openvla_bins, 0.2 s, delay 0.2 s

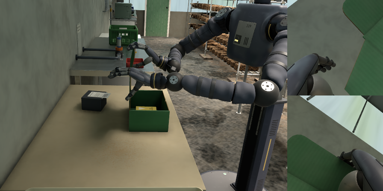R -57 -184 1249, -97 25 -6, -21 -90 -37, 70, tips 15 5 125, 21 90 126, 4 90 125, -12 90 122, -28 96 106. L -93 -35 1041, -78 54 31, 57 82 1, 92, tips 15 7 124, 21 -100 126, 4 -100 125, -12 -101 121, -28 -101 104. Base. Camera 1406, 4 -93 -36

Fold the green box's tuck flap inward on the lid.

144 142 135 128 128 129 185 128 131 128 128 129 128 128 128 128 128 125 128 127 138 124 128 128 128 128 128 128 244 128 128 128 128 128 128 128 128 128 128 128 128 128 128 128 128 128 128
